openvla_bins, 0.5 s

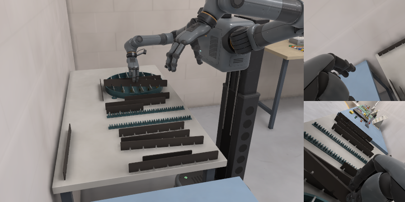R -101 -134 1629, 0 94 35, 13 35 -93, 0, tips 17 39 123, 24 54 125, 6 52 124, -14 43 56. L 110 -127 878, 0 90 43, 91 -18 37, 96, tips 17 13 122, 29 -106 123, 6 -107 125, -18 -107 121. Base. Camera 725, 0 -90 -44

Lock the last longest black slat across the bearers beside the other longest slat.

115 89 213 129 100 117 0 128 128 128 128 128 128 128 128 128 128 128 128 128 128 128 128 128 128 255 128 128 128 128 128 128 128 128 128 128 128 128 128 128 128
